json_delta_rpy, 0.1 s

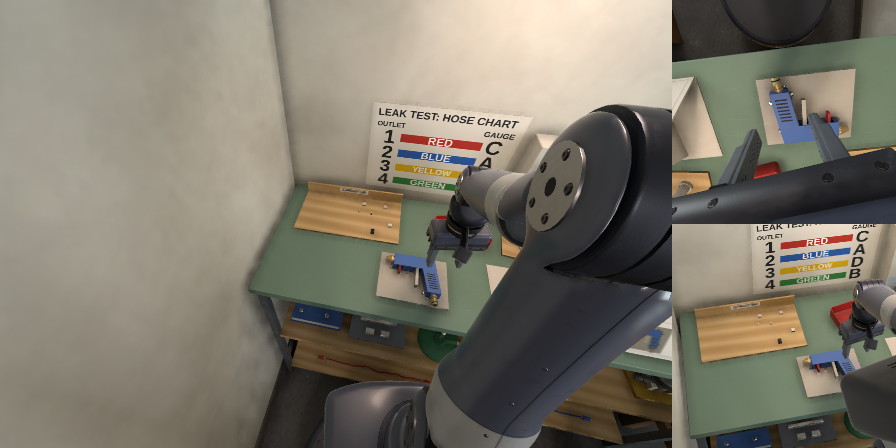R 402 -89 980, 1 0 -100, 2 100 0, 56. Base. Camera 19 155 1527, 67 1 -74, 2 -100 0

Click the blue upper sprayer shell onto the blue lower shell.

{"arm": {"position": {"x": -0.2, "y": 0.3, "z": 0.6}}}
